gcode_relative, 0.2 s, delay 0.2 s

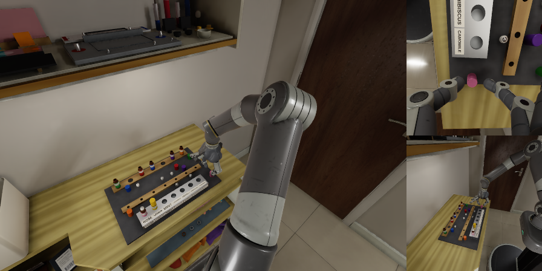R 519 -270 81, 5 1 -100, 100 7 5, 34, tips 0 -30 176, 30 123 159, 0 27 178, -30 122 159. Base. Camera 10 108 841, 64 -42 -65, -56 -83 0

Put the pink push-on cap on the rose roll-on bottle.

G91 G1 X0.5 Y-0.8 Z0.0 A0.0 B0.0 C0.0 S35.0
